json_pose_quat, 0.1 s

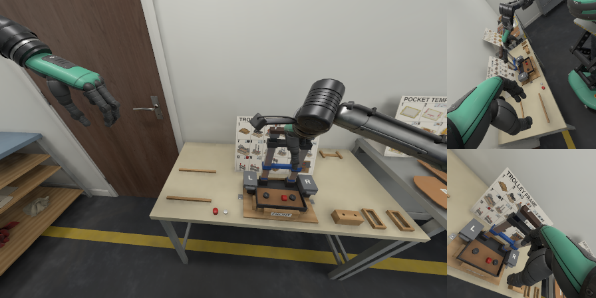R 469 -162 1087, 0 -22 -98, 100 -7 2, 46, tips 15 3 125, 15 85 126, 6 43 75, -10 40 66, -22 39 59. L 408 335 1211, 0 0 -100, -17 99 0, 38, tips 15 -20 125, 24 -73 125, 7 -74 126, -10 -40 66, -21 -39 60. Base. Head 5 35. Camera 117 8 1375, 78 7 -62, 9 -100 -1
{"right": {"position": [0.469, -0.162, 1.087], "rotation": [0.079, 0.728, 0.677, -0.074], "gripper": 0.046, "thumb": [0.015, 0.003, 0.125], "index": [0.015, 0.085, 0.126], "middle": [0.006, 0.043, 0.075], "ring": [-0.010, 0.040, 0.066], "little": [-0.022, 0.039, 0.059]}, "left": {"position": [0.408, 0.335, 1.211], "rotation": [0.001, -0.085, 0.996, -0.001], "gripper": 0.038, "thumb": [0.015, -0.020, 0.125], "index": [0.024, -0.073, 0.125], "middle": [0.007, -0.074, 0.126], "ring": [-0.010, -0.040, 0.066], "little": [-0.021, -0.039, 0.060]}, "base": [0.000, 0.000, 0.000], "head": [0.089, 0.604]}

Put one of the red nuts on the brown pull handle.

{"right": {"position": [0.469, -0.162, 1.027], "rotation": [0.143, 0.704, 0.682, -0.132], "gripper": 0.036, "thumb": [0.015, 0.009, 0.124], "index": [0.015, 0.074, 0.125], "ring": [-0.010, 0.040, 0.067], "little": [-0.021, 0.039, 0.059]}, "left": {"ring": [-0.010, -0.040, 0.065]}}
